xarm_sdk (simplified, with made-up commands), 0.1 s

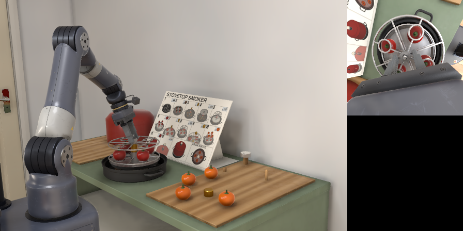R 491 202 139, 21 -28 -94, -81 -58 -1, 40. Base. Camera -413 -1142 562, 62 75 -20, 77 -64 -3
arm.set_servo_cartesian([491.0, 202.1, 138.6, -179.3, -20.3, -54.5])
arm.set_gripper_position(313)
base.move(0.0, 0.0, 0.0)

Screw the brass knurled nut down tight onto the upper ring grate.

arm.set_servo_cartesian([490.6, 201.6, 145.8, -179.3, -20.3, -54.5])
base.move(0.0, -0.2, 0.0)
